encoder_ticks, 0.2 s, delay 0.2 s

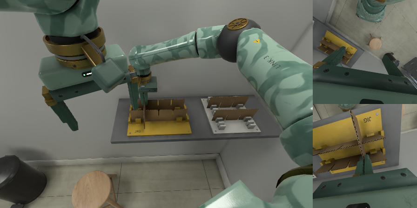R joints 103 26 -119 74 128 -80 90, 564 -186 93, -1 1 -100, 41 91 0, 2. L joints 126 9 -92 103 152 -105 125, 348 -26 327, 0 0 -100, 0 100 0, 110. Torso joints 347. Base. Camera 136 -35 544, 63 -31 -72, -44 -90 0
3221,2338,697,2885,3501,1141,3073,2,3480,2153,1002,3220,3776,858,3473,110,347,0,0,2048

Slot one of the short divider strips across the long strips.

3180,2328,699,2857,3472,1171,3055,0,3478,2152,1001,3215,3776,856,3471,110,346,0,0,2048
